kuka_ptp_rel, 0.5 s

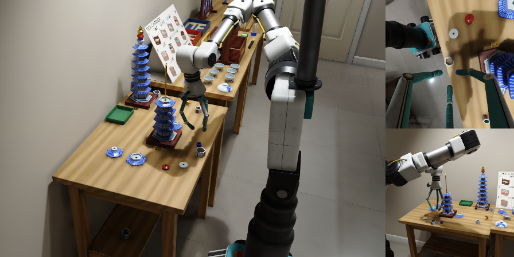R joints 140 60 -145 144 103 -70 116, 340 -256 121, -21 -1 -98, 67 -73 -14, 44, tips 0 -28 200, 25 14 200, -24 14 199. Torso joints 274. Base. Camera 91 1029 979, 18 -81 -55, -97 -25 6

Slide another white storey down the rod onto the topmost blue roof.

PTP_REL {A1 -3.18, A2 -5.64, A3 -0.49, A4 0.33, A5 -1.38, A6 4.39, A7 22.83}
GRIP(44.0)
